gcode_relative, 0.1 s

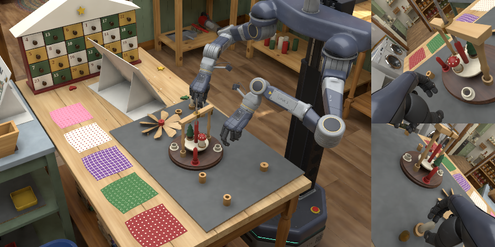R 388 -232 78, 0 0 -100, 90 44 0, 23, tips 15 28 125, 23 66 125, 7 66 125, -10 40 66, -21 39 60. L 479 95 122, 0 0 -100, -100 -6 0, 36, tips 15 -21 125, 24 -72 125, 6 -72 125, -10 -40 66, -22 -39 60. Base. Camera 1349 1079 1166, -44 -67 -60, -83 55 0

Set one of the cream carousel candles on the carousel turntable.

T1 G91 G1 X0.2 Y0.2 Z-0.9 A0.0 B0.1 C-0.2 S16.1
T1 M100 (thumb) 0.0 1.6 0.0
T1 M100 (index) 0.0 -1.7 0.0
T1 M100 (middle) 0.0 -1.4 0.0
